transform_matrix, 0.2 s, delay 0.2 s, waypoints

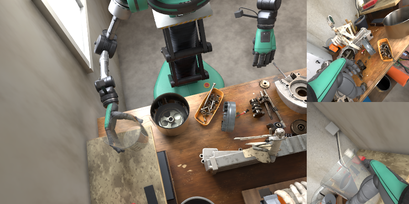R 631 -336 280, 71 69 -17, 68 -72 -9, 96, tips 16 -14 122, 21 114 119, 4 105 126, -12 104 123, -28 101 104. L 397 214 189, -1 0 -100, -96 27 1, 42, tips 15 -18 124, 20 -75 126, 4 -76 125, -12 -76 122, -28 -78 109. Camera 923 -183 1107, -43 -5 -90, 19 97 -15
right matrix: 0.189 0.682 0.706 0.631 0.050 -0.725 0.687 -0.336 0.981 -0.094 -0.172 0.280; gripper: 0.096; thumb: 0.016 -0.014 0.122; index: 0.021 0.114 0.119; middle: 0.004 0.105 0.126; ring: -0.012 0.104 0.123; little: -0.028 0.101 0.104
left matrix: -0.267 -0.964 -0.007 0.397 -0.964 0.267 0.002 0.214 0.000 0.008 -1.000 0.189; gripper: 0.042; thumb: 0.015 -0.018 0.124; index: 0.020 -0.075 0.126; middle: 0.004 -0.076 0.125; ring: -0.012 -0.076 0.122; little: -0.028 -0.078 0.109

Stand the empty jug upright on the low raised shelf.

right matrix: 0.148 0.564 0.812 0.684 0.131 -0.825 0.549 -0.399 0.980 0.025 -0.196 0.247; gripper: 0.094; thumb: 0.012 0.002 0.124; index: 0.020 0.097 0.125; middle: 0.006 0.083 0.126; ring: -0.013 0.098 0.125
left matrix: -0.268 -0.963 -0.002 0.396 -0.963 0.268 0.009 0.215 -0.008 0.004 -1.000 0.189; index: 0.020 -0.076 0.125; little: -0.028 -0.077 0.109
